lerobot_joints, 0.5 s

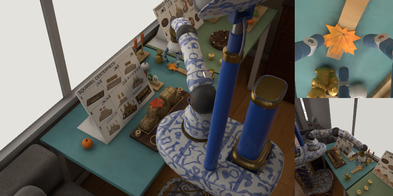R joints 47 71 -8 50 9 60 -133, 460 -484 59, 0 0 -100, 21 98 0, 64, tips 0 -40 146, 34 20 147, -35 20 146. Torso joints 563. Base. Camera -296 935 1320, 40 -60 -70, -84 -55 -1
{"j1.pos": 47.3, "j2.pos": 70.7, "j3.pos": -8.0, "j4.pos": 49.5, "j5.pos": 9.0, "j6.pos": 60.2, "j7.pos": -132.5, "grip.pos": 45, "thumb_x.pos": 0.0, "thumb_y.pos": -40.2, "thumb_z.pos": 146.4, "index_x.pos": 34.4, "index_y.pos": 20.0, "index_z.pos": 146.6, "middle_x.pos": -34.8, "middle_y.pos": 19.9, "middle_z.pos": 146.5, "t1.pos": 563.1, "forward.pos": 0.0, "left.pos": 0.0, "turn_left.pos": 0.0}

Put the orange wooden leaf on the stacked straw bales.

{"j1.pos": 47.3, "j2.pos": 72.1, "j3.pos": -7.9, "j4.pos": 49.2, "j5.pos": 8.9, "j6.pos": 59.0, "j7.pos": -132.4, "grip.pos": 45, "thumb_x.pos": 0.0, "thumb_y.pos": -40.3, "thumb_z.pos": 146.4, "index_x.pos": 34.1, "index_y.pos": 19.8, "index_z.pos": 146.6, "middle_x.pos": -35.1, "middle_y.pos": 20.0, "middle_z.pos": 146.5, "t1.pos": 563.1, "forward.pos": 0.0, "left.pos": 0.0, "turn_left.pos": 0.0}
